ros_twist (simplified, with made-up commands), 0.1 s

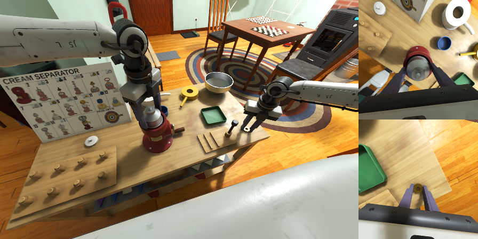R 387 -451 5, 1 0 -100, -57 -82 0, 31. L 456 5 168, 0 0 -100, 75 -66 0, 85. Base. Head -15 52. Camera 143 -20 521, 60 -16 -78, -26 -96 0

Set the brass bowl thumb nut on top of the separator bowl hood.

right_twist: {linear: {x: 0.000, y: 0.001, z: 0.037}, angular: {x: 0.00, y: 0.00, z: 0.00}}
right_gripper: {position: 0.022}
left_twist: {linear: {x: 0.000, y: 0.001, z: 0.037}, angular: {x: 0.00, y: 0.00, z: 0.00}}
left_gripper: {position: 0.085}
cmd_vel: {linear: {x: 0.000, y: 0.000}, angular: {z: 0.00}}
head: {pan: 0.00, tilt: 0.00}
